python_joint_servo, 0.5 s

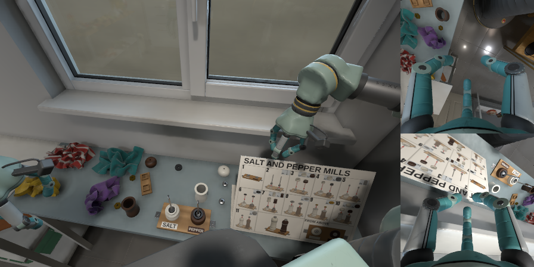R joints 96 82 -92 122 -114 107 130, 349 -382 325, -3 15 -99, 55 83 11, 25, tips 0 -21 147, 18 10 147, -18 10 147. L joints 132 49 -126 129 -96 85 -112, 373 238 381, 1 0 -100, -92 -40 0, 60, tips 0 38 147, 33 -19 147, -33 -19 146. Torso joints 491. Base. Head -21 44. Camera 102 -31 750, 67 -26 -70, -36 -93 0
right.servo_j([1.675, 1.431, -1.602, 2.135, -1.985, 1.872, 2.264])
right.gripper.move(0.025)
right.move_thumb(0.000, -0.021, 0.147)
right.move_index(0.018, 0.010, 0.147)
right.move_middle(-0.018, 0.010, 0.147)
left.servo_j([2.299, 0.861, -2.208, 2.259, -1.678, 1.491, -1.961])
left.gripper.move(0.060)
left.move_thumb(0.000, 0.038, 0.147)
left.move_index(0.033, -0.019, 0.147)
left.move_middle(-0.033, -0.019, 0.146)
torso.move(0.491)
base.move(0.000, 0.000, 0.000)
head.move(-0.367, 0.770)

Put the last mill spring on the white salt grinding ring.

right.servo_j([1.655, 1.629, -1.567, 1.860, -2.127, 2.103, 1.916])
right.move_middle(-0.019, 0.010, 0.147)
left.servo_j([2.298, 0.860, -2.208, 2.257, -1.679, 1.491, -1.962])
left.move_middle(-0.033, -0.019, 0.147)
